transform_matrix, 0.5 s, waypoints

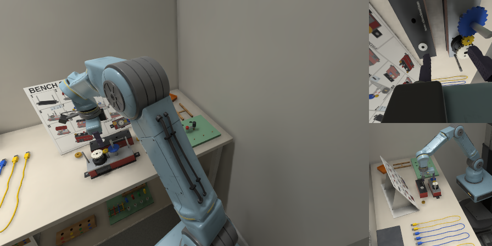R 573 95 124, 0 1 -100, -98 22 0, 66. Base. Camera 5 130 550, 59 -50 -64, -64 -76 0
matrix: -0.216 -0.976 0.001 0.573 -0.976 0.216 0.006 0.095 -0.006 0.000 -1.000 0.124; gripper: 0.066
base: 0.000 0.000 0.000

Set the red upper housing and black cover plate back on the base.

matrix: -0.181 -0.984 0.003 0.623 -0.984 0.181 0.003 0.058 -0.003 -0.002 -1.000 0.083
